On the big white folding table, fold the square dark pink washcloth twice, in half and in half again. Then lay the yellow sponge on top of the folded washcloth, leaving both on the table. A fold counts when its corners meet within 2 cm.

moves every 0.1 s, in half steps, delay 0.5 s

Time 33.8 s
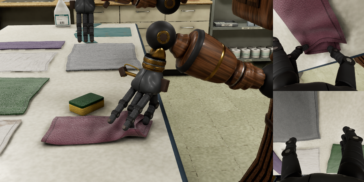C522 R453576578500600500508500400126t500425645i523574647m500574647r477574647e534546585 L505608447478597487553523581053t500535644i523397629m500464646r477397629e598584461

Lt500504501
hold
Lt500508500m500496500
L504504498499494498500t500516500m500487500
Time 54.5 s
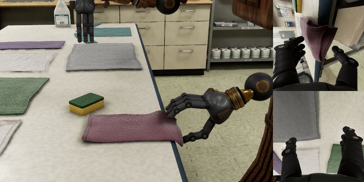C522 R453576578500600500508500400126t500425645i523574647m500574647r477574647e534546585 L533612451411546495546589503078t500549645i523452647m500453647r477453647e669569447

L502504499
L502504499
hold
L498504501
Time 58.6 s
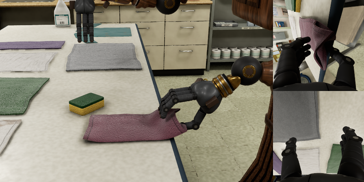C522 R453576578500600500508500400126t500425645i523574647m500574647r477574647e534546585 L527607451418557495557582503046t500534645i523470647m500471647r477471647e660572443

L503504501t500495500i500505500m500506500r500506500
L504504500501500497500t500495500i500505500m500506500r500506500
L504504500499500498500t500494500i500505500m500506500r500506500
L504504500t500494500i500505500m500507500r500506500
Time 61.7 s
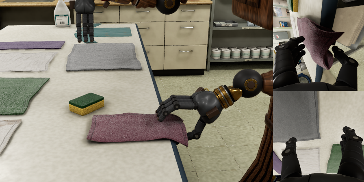C522 R453576578500600500508500400126t500425645i523574647m500574647r477574647e534546585 L526614451414551495551586503077t500548645i523454647m500453646r477453646e662573448

L493504499
L493504499
L493506499
L494506501
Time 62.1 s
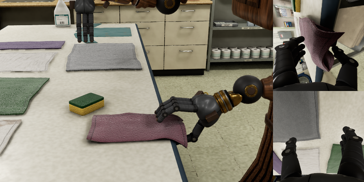C522 R453576578500600500508500400126t500425645i523574647m500574647r477574647e534546585 L525615450411546495546589503077t500548645i523454647m500453646r477453646e662574449

L496506500
L497506499
hold
hold
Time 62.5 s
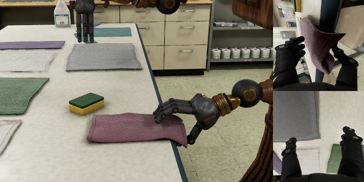C522 R453576578500600500508500400126t500425645i523574647m500574647r477574647e534546585 L524616450410543495543590503077t500548645i523454647m500453646r477453646e661575451

L508490498
L515480499
L518474500
L517474502502500499500
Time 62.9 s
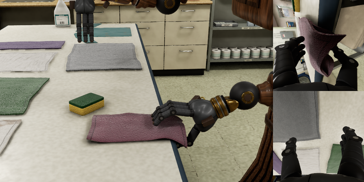C522 R453576578500600500508500400126t500425645i523574647m500574647r477574647e534546585 L523617450410544495543590502077t500548645i523454647m500453646r477453646e659576452

L512476510501500497500
L510480515500500496500
L507482521500500496500
L504484525500500496500
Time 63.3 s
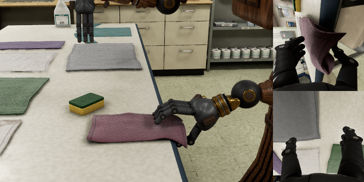C522 R453576578500600500508500400126t500425645i523574647m500574647r477574647e534546585 L524615450410544495544590503077t500548645i523454647m500453646r477453646e661574450

L501486524499500494500
L500486522501500493500
L498484519501500493500
L497486515501500493500
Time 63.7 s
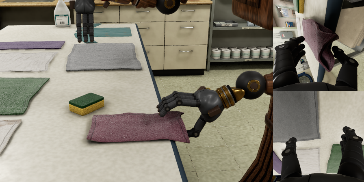C522 R453576578500600500508500400126t500425645i523574647m500574647r477574647e534546585 L527610452411546495545589503077t500549645i523454647m500453646r477453646e664572449

L497490508
L499496503501500497500
hold
hold
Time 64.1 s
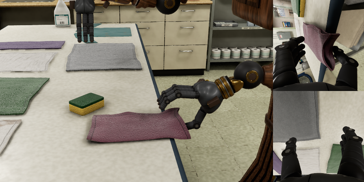C522 R453576578500600500508500400126t500425645i523574647m500574647r477574647e534546585 L528607457413549495549587503077t500549645i523454647m500453646r477453646e664574457

hold
hold
hold
L511498499
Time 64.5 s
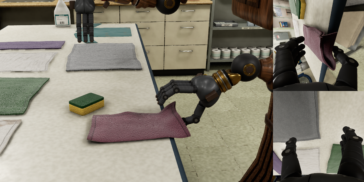C522 R453576578500600500508500400126t500425645i523574647m500574647r477574647e534546585 L527605459415553495553585503077t500549645i523453647m500453646r477453646e662576460

L520496499
L521490498
L519484497
L515482494
L512484496
L505490497
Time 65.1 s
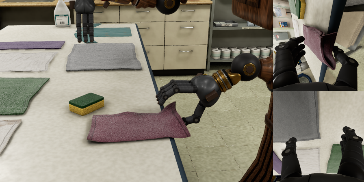C522 R453576578500600500508500400126t500425645i523574647m500574647r477574647e534546585 L528605459415553495553585504077t500549645i523453647m500453646r477453646e663575459

hold
hold
hold
L493500499
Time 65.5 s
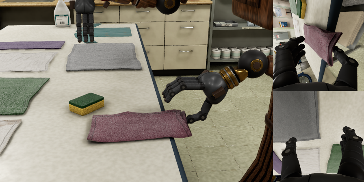C522 R453576578500600500508500400126t500425645i523574647m500574647r477574647e534546585 L532602458415553495553585504077t500549645i523453647m500453646r477453646e667572455

L483498498
L475496495
L475496495
L478496496
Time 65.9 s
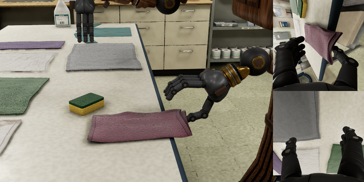C522 R453576578500600500508500400126t500425645i523574647m500574647r477574647e534546585 L533601458415553495553585504077t500549645i523453647m500453646r477453646e667571453

L482498496
hold
hold
hold
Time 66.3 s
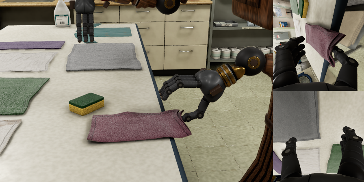C522 R453576578500600500508500400126t500425645i523574647m500574647r477574647e534546585 L529601457415553495553585504077t500549645i523453647m500453646r477453646e664573453

hold
L513504503499500503500t500504500i500496500m500496500r500496500
L522510504500500504500t500509500i500491500m500491500r500491500
L524520503499500507500i500491500m500491500
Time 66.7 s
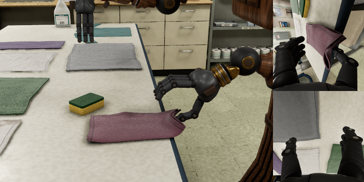C522 R453576578500600500508500400126t500425645i523574647m500574647r477574647e534546585 L526601457415553495553585504077t500549645i523453647m500453646r477453646e660575453

L519530502499500507500
L510536502499500507500
L503538501499500507500
L500534500
L500528500500500504500
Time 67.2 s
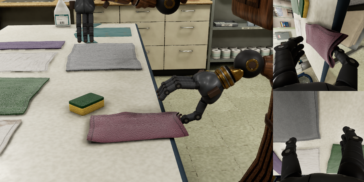C522 R453576578500600500508500400126t500425645i523574647m500574647r477574647e534546585 L528602457414551495551586503087t500553645i523448647m500448647r477448647e663574454

L500516500
hold
hold
hold
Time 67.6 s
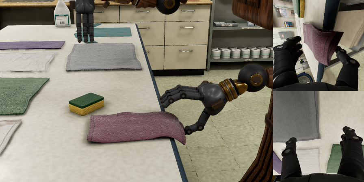C522 R453576578500600500508500400126t500425645i523574647m500574647r477574647e534546585 L530610457412546495546589503095t500557645i523444647m500444647r477445646e667573458

hold
L500498500
hold
L500498500
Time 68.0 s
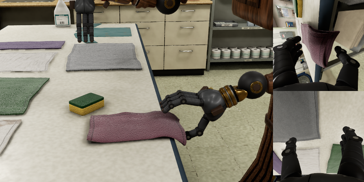C522 R453576578500600500508500400126t500425645i523574647m500574647r477574647e534546585 L530613457411545495545589503095t500557645i523444647m500444647r477445646e667573459

hold
hold
hold
L490506498
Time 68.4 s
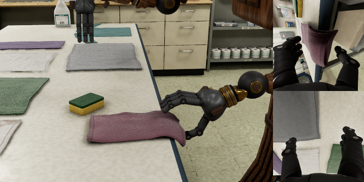C522 R453576578500600500508500400126t500425645i523574647m500574647r477574647e534546585 L530613457411545495545589503095t500557645i523444647m500444647r477445646e667573459

L479510498
L473508496
L473504496
L476498497
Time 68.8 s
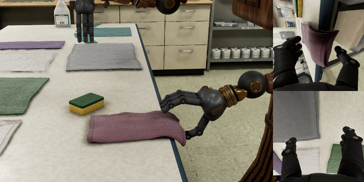C522 R453576578500600500508500400126t500425645i523574647m500574647r477574647e534546585 L530613457411545495545589503095t500557645i523444647m500444647r477445646e667573459

L481494498
L494488501
L505482502
L512480501
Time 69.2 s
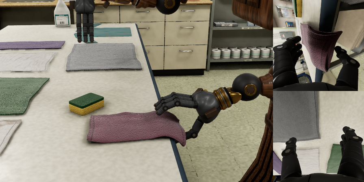C522 R453576578500600500508500400126t500425645i523574647m500574647r477574647e534546585 L525614457411545495545589503095t500557645i523444647m500444647r477445646e663575460

L514480502
L514478502
L512476501
L507474501501500497500
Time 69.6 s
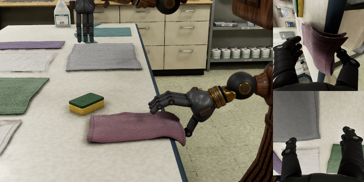C522 R453576578500600500508500400126t500425645i523574647m500574647r477574647e534546585 L522612456411545495545589503095t500557645i523444647m500444647r477445646e660577460

L504472500500500496500
L502474499500500496500
L502478499500500496500
L500486500
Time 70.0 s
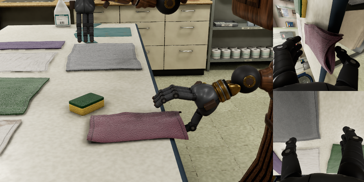C522 R453576578500600500508500400126t500425645i523574647m500574647r477574647e534546585 L525608457411545495545589503095t500557645i523444647m500444647r477445646e662575458

L500494500
hold
hold
hold
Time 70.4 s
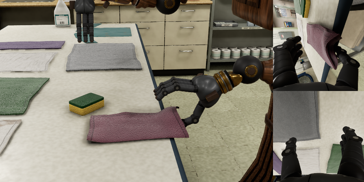C522 R453576578500600500508500400126t500425645i523574647m500574647r477574647e534546585 L526602457412548495547588503095t500557645i523444647m500444647r477445646e663574455

hold
hold
L513496503501500502500
L522494504500500504500
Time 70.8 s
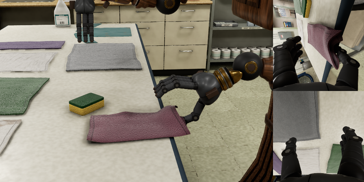C522 R453576578500600500508500400126t500425645i523574647m500574647r477574647e534546585 L526601457412548495548588503095t500557645i523444647m500444646r477445646e663574454

L527490504499500507500
L524484503499500507500
L521482502499500507500
L517484502
L510490502499500503500
hold
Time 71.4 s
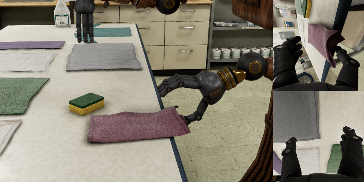C522 R453576578500600500508500400126t500425645i523574647m500574647r477574647e534546585 L529600457411546495546589503095t500557645i523444647m500444646r477445646e666573454

hold
hold
hold
hold
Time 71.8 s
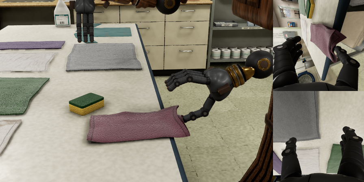C522 R453576578500600500508500400126t500425645i523574647m500574647r477574647e534546585 L533597458410543495543590503095t500557645i523444647m500444646r477445646e671569453

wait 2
L504510500500504504500t500495500i500503500m500504500r500504500
L509524500501510511500t500486500i500511500m500512500r500512500
L512538498501514515500t500487500m500512500r500512500
L514546497501516520500i500511500m500505500r500505500
L514548497500516522500i500504500m500505500r500505500
L515548499501514524500t500506500i500501500m500502500r500502500
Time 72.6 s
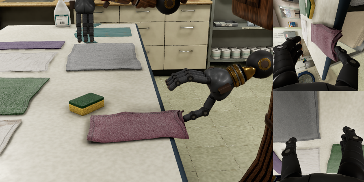C522 R453576578500600500508500400126t500425645i523574647m500574647r477574647e534546585 L533597458409542495542591503095t500557645i523444647m500444646r477445646e672569453

L512546498503510528500t500494500i500506500m500509500r500509500
L509542495502506530500t500499500i500502500m500502500r500502500
L498536496504504529500t500498500i500501500m500501500r500501500
L487528497504502525500t500499500r500498500
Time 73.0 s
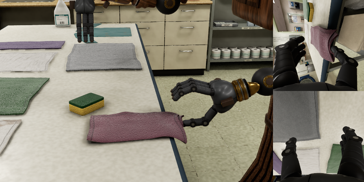C522 R453576578500600500508500400126t500425645i523574647m500574647r477574647e534546585 L536604458405532504532595500074t500546645i523454647m500455646r477455646e674565448

L479514498503502519500
L477504499502500512500
L484498499501500506500
hold
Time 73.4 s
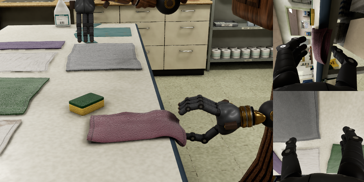C522 R453576578500600500508500400126t500425645i523574647m500574647r477574647e534546585 L538614457401512512512599499067t500544645i523459647m500460647r477460647e672568450

hold
hold
hold
hold
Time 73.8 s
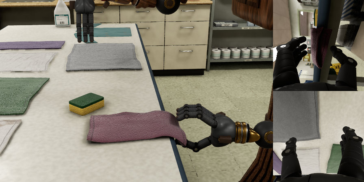C522 R453576578500600500508500400126t500425645i523574647m500574647r477574647e534546585 L534618457401497513497600501068t500544645i523458647m500459646r477458646e664574454

hold
hold
hold
L490500498
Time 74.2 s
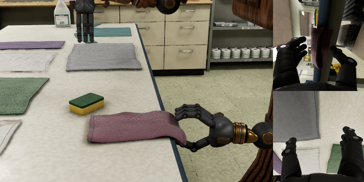C522 R453576578500600500508500400126t500425645i523574647m500574647r477574647e534546585 L534618457401496513496600501068t500544645i523458647m500459646r477458646e664574454

L479500498
L472500499
L474498498
L483494498
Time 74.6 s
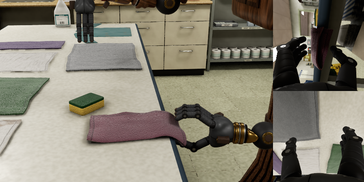C522 R453576578500600500508500400126t500425645i523574647m500574647r477574647e534546585 L534618457401496513496600501068t500544645i523458647m500459646r477458646e664574454

L493490499
L503486501
L513488503
L517490502
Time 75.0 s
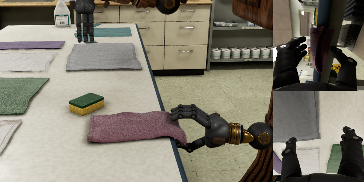C522 R453576578500600500508500400126t500425645i523574647m500574647r477574647e534546585 L530618456401496513496600501068t500544645i523458647m500459646r477458646e661576455

L519490502
L516490501
L512488501
L507492501
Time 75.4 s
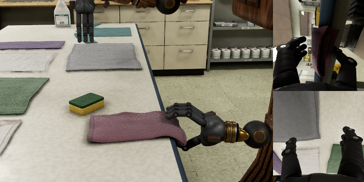C522 R453576578500600500508500400126t500425645i523574647m500574647r477574647e534546585 L528616456401496513496600501068t500544645i523458647m500459646r477458646e660576454

hold
hold
hold
L504498500t500495500i500505500m500505500r500505500
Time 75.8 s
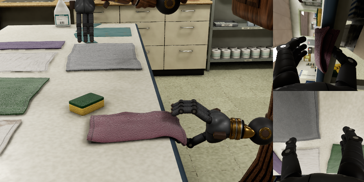C522 R453576578500600500508500400126t500425645i523574647m500574647r477574647e534546585 L531613456401496513496600501068t500544645i523458647m500459646r477458646e664573453

L511494499
L512488501m500505500r500505500
L512486501t500495500i500505500m500505500r500505500
L509484500t500495500i500505500m500505500r500505500
L505482502t500495500i500505500m500505500r500505500
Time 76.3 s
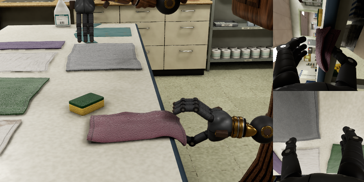C522 R453576578500600500508500400126t500425645i523574647m500574647r477574647e534546585 L532613456401496513496600501067t500543645i523458647m500459647r477459647e665573453

L503482501t500495500i500505500m500505500r500505500
L500482500t500495500i500506500m500505500r500505500
L497486499t500495500i500506500m500505500r500505500
L497490499t500495500i500506500m500505500r500505500
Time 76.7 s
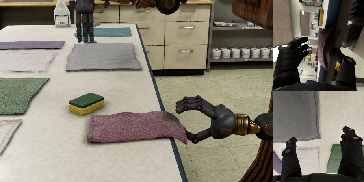C522 R453576578500600500508500400126t500425645i523574647m500574647r477574647e534546585 L534610456401496513496600501057t500539645i523464647m500464647r477464647e667571452

Lt500494500i500506500m500505500r500505500
Lt500494500i500506500m500505500r500505500
L498500501t500494500i500506500m500505500r500505500
L498502501t500494500i500506500m500505500r500505500
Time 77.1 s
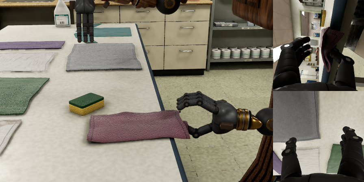C522 R453576578500600500508500400126t500425645i523574647m500574647r477574647e534546585 L535606456401496513496600501045t500533645i523470647m500470647r477470647e669570450

L500504500t500494500i500506500m500505500r500505500
L500506500t500494500i500506500m500505500r500505500
L500506500t500494500i500506500m500505500r500505500
L500506500t500494500i500506500m500505500r500505500
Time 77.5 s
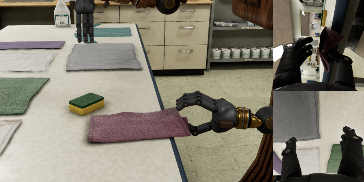C522 R453576578500600500508500400126t500425645i523574647m500574647r477574647e534546585 L534606456401496513496600501035t500528645i523476647m500475647r477475647e669569450

L500506500t500494500i500506500m500505500r500505500
L500506500t500494500i500506500m500505500r500505500
L500506500t500494500i500506500m500505500r500505500
L500504500t500494500i500506500m500505500r500505500
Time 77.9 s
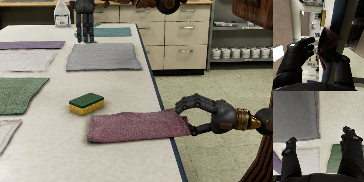C522 R453576578500600500508500400126t500425645i523574647m500574647r477574647e534546585 L534607456401496513496600501023t500522645i523483647m500481647r477481647e668570450

L501502502t500494500i500506500m500505500r500505500
Lt500494499i500506499m500505500r500505500
L502500499t500493499i500507499m500506500r500505500
Lt500497499m500507499r500506500
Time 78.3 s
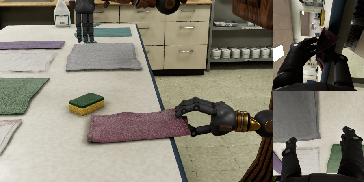C522 R453576578500600500508500400126t500425645i523574647m500574647r477574647e534546585 L534609456401496513496600501012t500516645i523489647m500486647r477486647e668571451

Lm500508499r500507499
Lm500508499r500508499
Lm500509499r500507499
Lt500483493i500509496m500509496r500508496
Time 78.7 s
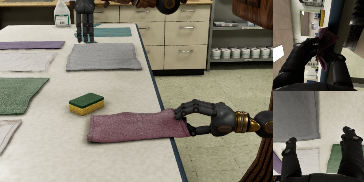C522 R453576578500600500508500400126t500425645i523574647m500574647r477574647e534546585 L534609457401496513496600501006t500513646i523494648m500489647r477490647e667571451

Lt500471485i500515493m500514492r500513493
Lt500462476i500520489m500519488r500518489
Lt500464477m500519489
Lt500465478r500517491
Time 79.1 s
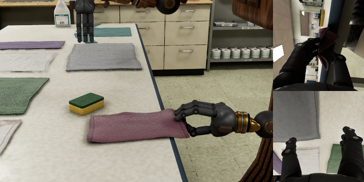C522 R453576578500600500508500400126t500425645i523574647m500574647r477574647e534546585 L534609456401496513496600501005t500515647i523496648m500493649r477495648e667571451

Lm500518491
L500500500499500498500
L498498501498498492500
L498496501499496485500
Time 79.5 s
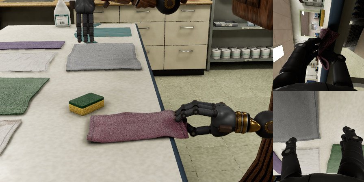C522 R453576578500600500508500400126t500425645i523574647m500574647r477574647e534546585 L534609456401496513496600501000t500512646i523498647m500495647r477497646e667571451

L498496501500496478500
L497494499499496471500i500518490
L497492499497494468500
L496494500497494468500
L494494501499494467500
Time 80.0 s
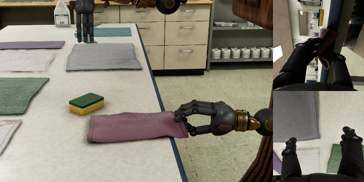C522 R453576578500600500508500400126t500425645i523574647m500574647r477574647e534546585 L534609457401500512500600500000t500512646i523498647m500495647r477497646e668570451

L494492501500494464500
L494492501498494465500
L493494499500496466500t500467479
L492494497502496465500
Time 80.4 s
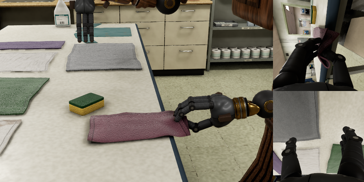C522 R453576578500600500508500400126t500425645i523574647m500574647r477574647e534546585 L533608456403522508522598499000t500512646i523499647m500494647r477497646e671567448

L489492497502498465500r500512493
L488494499502498465500
L488494499501498463500
L490494498503498462500
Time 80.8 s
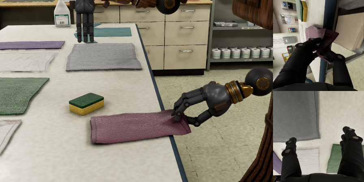C522 R453576578500600500508500400126t500425645i523574647m500574647r477574647e534546585 L532607457411546504546589500000t500511646i523499646m500494647r477501645e669568445

L489494497504498464500
L489494497502498465500
L489494497502498465500
L490494498503500467500
